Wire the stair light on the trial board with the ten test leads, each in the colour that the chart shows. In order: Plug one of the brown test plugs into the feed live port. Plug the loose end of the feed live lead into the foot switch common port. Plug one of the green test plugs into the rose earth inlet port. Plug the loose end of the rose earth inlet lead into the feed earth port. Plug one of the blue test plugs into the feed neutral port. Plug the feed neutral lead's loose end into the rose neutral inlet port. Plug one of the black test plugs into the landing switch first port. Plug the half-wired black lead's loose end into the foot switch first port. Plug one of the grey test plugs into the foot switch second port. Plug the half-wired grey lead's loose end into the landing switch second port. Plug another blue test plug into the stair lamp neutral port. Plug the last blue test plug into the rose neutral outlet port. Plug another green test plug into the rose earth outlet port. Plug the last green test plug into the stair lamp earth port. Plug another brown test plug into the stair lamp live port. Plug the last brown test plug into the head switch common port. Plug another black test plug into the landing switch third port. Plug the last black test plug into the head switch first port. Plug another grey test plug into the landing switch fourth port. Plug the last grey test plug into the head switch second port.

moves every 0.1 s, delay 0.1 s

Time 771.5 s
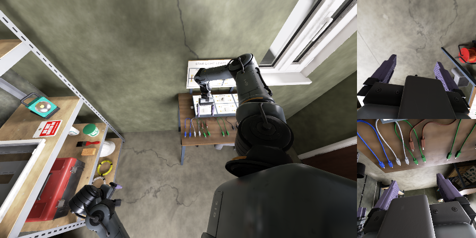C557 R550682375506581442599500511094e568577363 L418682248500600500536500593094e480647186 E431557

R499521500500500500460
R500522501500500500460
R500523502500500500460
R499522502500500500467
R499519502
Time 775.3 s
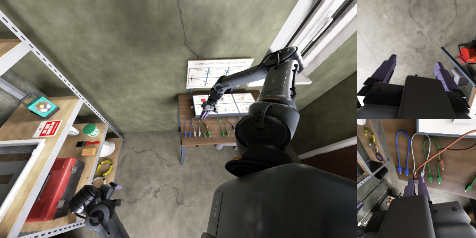C557 R544683374463590478586542527012e603560346 L418681248500600500536500593094e480647186 E431557

R492472501519483505500
R493474501518480501500
R494475500517479499500
R495475501517478499500
R495475501517478500500
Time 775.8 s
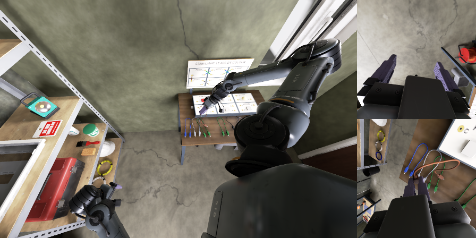C557 R540668374460592497566531568012e609550339 L418681248500600500536500593094e480647186 E431557

R495474501517479503500e511487484
R495472501517479506500e515488479
R496471501516481510500
R496471501515483513500
R496474500514485513500
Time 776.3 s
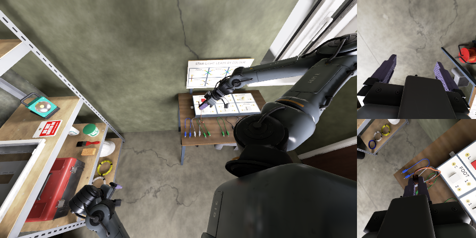C557 R538653375449586509532509594012e617544327 L418682248500600500536500593094e480647186 E431557

R497479500511488511500
R498489500506493506500
R499497501
hold
hold
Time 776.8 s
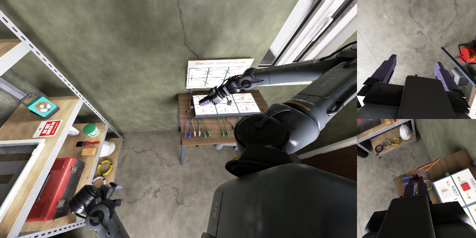C557 R536645375437577511517499599012e620543322 L418682248500600500536500593094e480647186 E431557

hold
B498499499
B489494494
B475487486
B462480479
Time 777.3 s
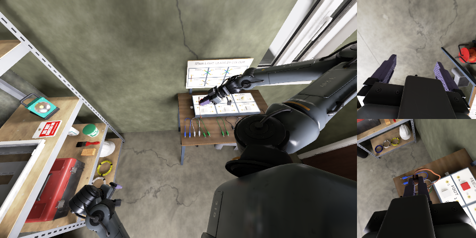C557 R536646375437577511517500598012e623543322 L417681248500600500536500593094e483647187 E431557

B454476475
B452475474
B456477476
B464481480
B477487487
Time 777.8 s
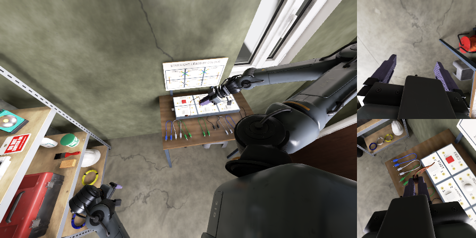C557 R537645375437577511517499598012e622543322 L418682248500600500536500593094e482647187 E431557

B491495494
hold
hold
hold
hold
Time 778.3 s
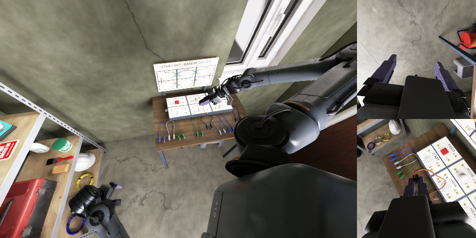C557 R536645375437577511517500598012e620543322 L417682248500600500536500593094e480647186 E431557

hold
hold
hold
hold
hold
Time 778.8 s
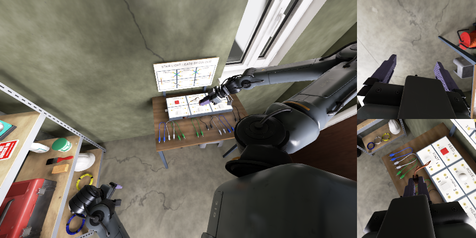C557 R537645375437577511517499598012e620543322 L418682248500600500536500593094e480647186 E431557

hold
hold
hold
hold
hold
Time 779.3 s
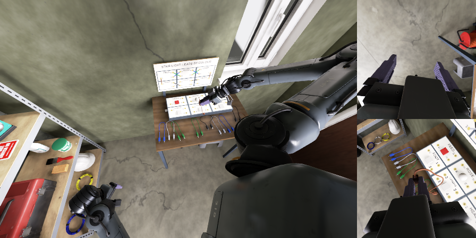C557 R537645375437577511517499598012e620543322 L418682248500600500536500593094e480647186 E431557

hold
hold
hold
hold
hold
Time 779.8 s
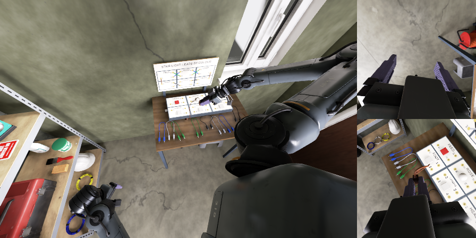C557 R537645375437577511517499598012e620543322 L418682248500600500536500593094e480647186 E431557

hold
hold
hold
hold
hold
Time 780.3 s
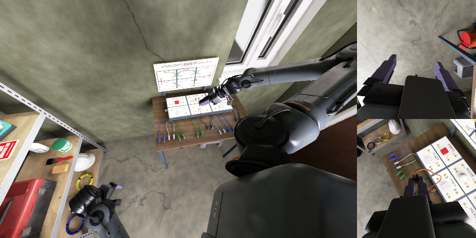C557 R537645375437577511517499598012e620543322 L418682248500600500536500593094e480647186 E431557

hold
hold
hold
hold
hold
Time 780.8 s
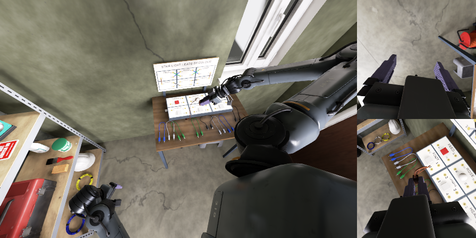C557 R537645375437577511517499598012e620543322 L418682248500600500536500593094e480647186 E431557

hold
hold
R488508501500500501500
R476518502500500502500
R468523503498500502500
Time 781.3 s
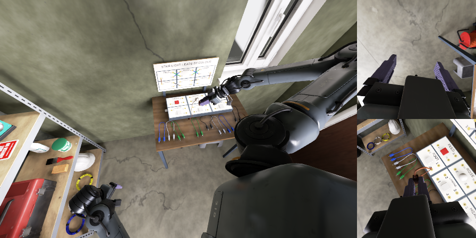C557 R533648375436576511517500598012e618547327 L418682248500600500536500593094e480647186 E431557

R466525504496500501500
R465526504493500499500
R465526504491500497500
R465525508491500496500
R466525512493500496500
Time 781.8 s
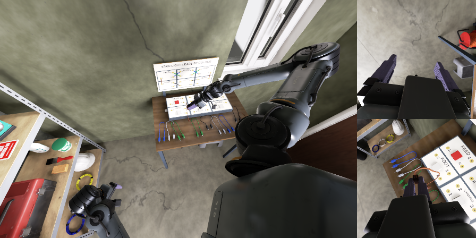C557 R512664378438579501517513598012e604559346 L418682248500600500536500593094e480647186 E431557

R465525520497501498500
R464526529501502500500
R465525538504503502500
R466523545506504503500
R467522548509506507500
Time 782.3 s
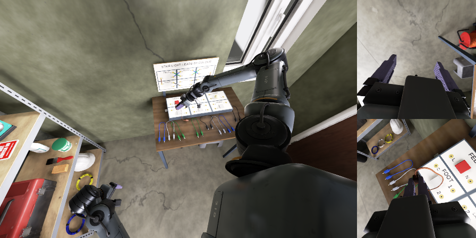C557 R494676393438578502520513597012e581571359 L418682248500600500536500593094e480647186 E431557

R468522549512508512500
R471523548513510514500
R477522544511511514500
R495521534507514510500
R512520523504516505500
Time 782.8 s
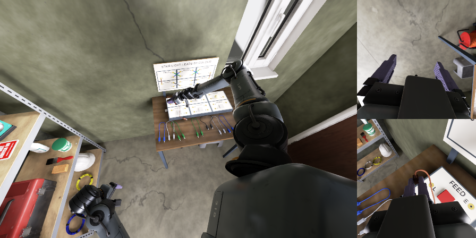C557 R479689417426561527535501594012e561588362 L418682248500600500536500593094e480647186 E431557

R517520514502513502500e491514497
R512518507501508500500
R504510503
hold
R501500500
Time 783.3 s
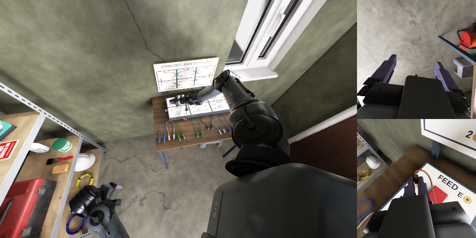C557 R484697423430559540550500587012e558594361 L418682248500600500536500593094e480647186 E431557

hold
R500501500
R500504500
R500507500500500501500
R500508501
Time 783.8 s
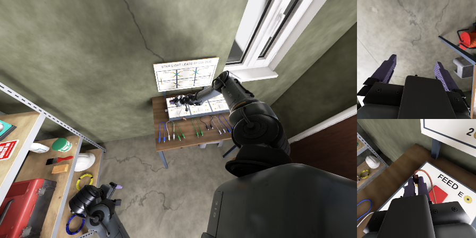C557 R484699423429558540550500587012e557595360 L418682248500600500536500593094e480647186 E431557

R500508500
R500505500
hold
hold
R500507500
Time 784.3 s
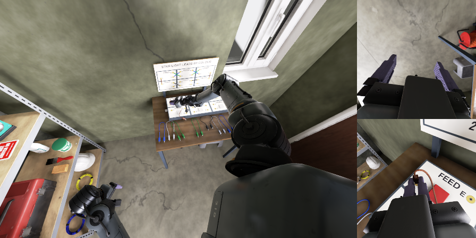C557 R484700423429558540549500587012e556597359 L418682248500600500536500593094e480647186 E431557

R500512500
R500513500
R500515499
hold
hold
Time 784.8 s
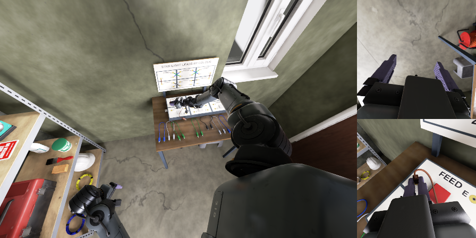C557 R484703423428556541549501587012e554601358 L418682249500600500536500593094e480647186 E431557

R501507499
R501503499
R500502499
hold
hold
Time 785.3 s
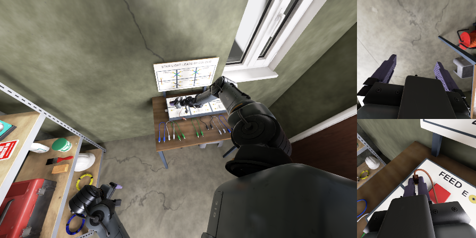C557 R484703423429557541550500587012e555600359 L418682248500600500536500593094e480647186 E431557

R501502499499500499510
R501502499499500499509
hold
hold
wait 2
R501498500
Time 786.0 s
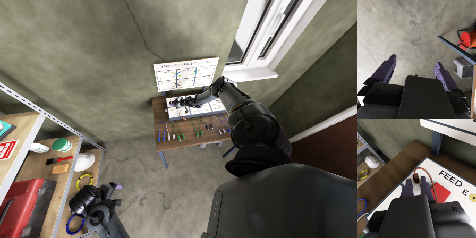C557 R484703423429558540550500587021e555600359 L418682248500600500536500593094e480647186 E431557

R509491495
R517484490500501499500
R521481483501506494500
R519482475502511489500
R513487470506515485500
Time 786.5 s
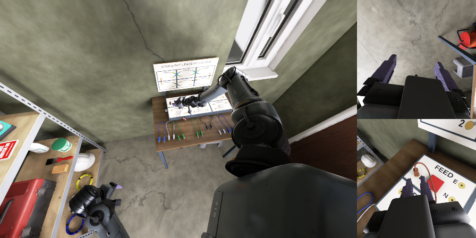C557 R492695415438563547557494582021e566586361 L418682248500600500536500593094e480647186 E431557

R510493469511517482500
R507494470515517482500
R508494471516516483500
R510497469511513484500
R511500467504509486500
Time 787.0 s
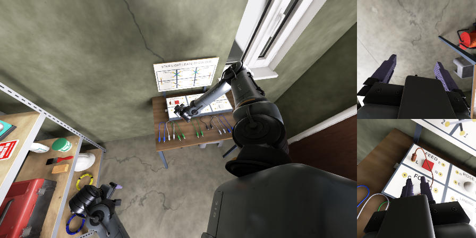C557 R498692396480563575570455556021e565585362 L418682248500600500536500593094e480647186 E431557

R511501468501508487500
R509505475499508488500
R506508483497508489500e483528494
R506510487496509489500e484535492
R508511488496509489500e483539487
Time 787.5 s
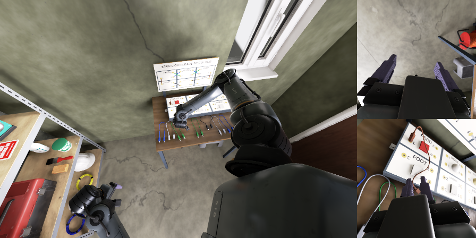C557 R502694386501567574566444550021e557596360 L418682248500600500536500593094e480647186 E431557

R506509491498508491500e484534488
R504508495500506493500e486528488
R499507496501504495500e491528486
R495506495501503496500e500535480
R502506496501504495500e511541474
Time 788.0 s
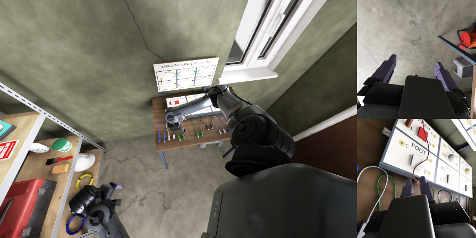C557 R502698382517566573563436544021e553613352 L418682248500600500536500593094e480647186 E431557

R506506498502504495500e513538472
R506505499502504495500e510532474
R504504499502504495500e505526477
R504505498502504495500e500520481
R503505498502504495500e495517483
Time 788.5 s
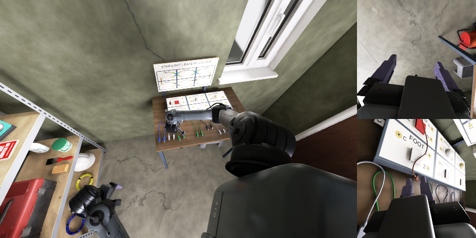C557 R506701381529562573560429537021e557629339 L418682248500600500536500593094e480647186 E431557

R503510496503507492500e487518481
R504515495504509488500e480517480
R502511495503507490500e485510488
Re494503496
R501500501500500500500
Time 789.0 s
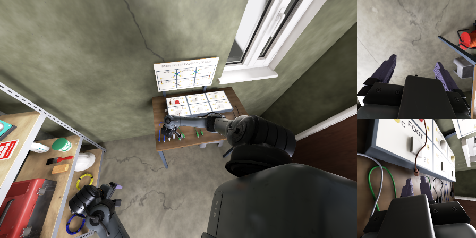C557 R507706379546553571552419527021e550636331 L418682248500600500536500593094e480647186 E431557

hold
hold
hold
hold
R503505507504501504500
